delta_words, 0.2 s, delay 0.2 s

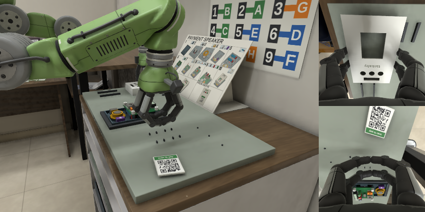R -3 236 486, -3 100 6, -88 0 -47, 0, tips 18 -9 130, 18 5 130, -18 6 131, -18 -6 131. L -61 276 980, 1 100 0, 42 -1 -91, 104, tips 19 61 147, 18 -59 147, -18 -59 147, -18 61 147. Base. Camera 1184, 0 36 93, 100 -1 0

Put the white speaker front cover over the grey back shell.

R right 22 down 1 near 82 tipnear 3 cw 16 tipright 1 open 1t500501499i500498499m500497498r500503498 L right 0 close 15t500480502i500530500m500531500r500468501 B500500500
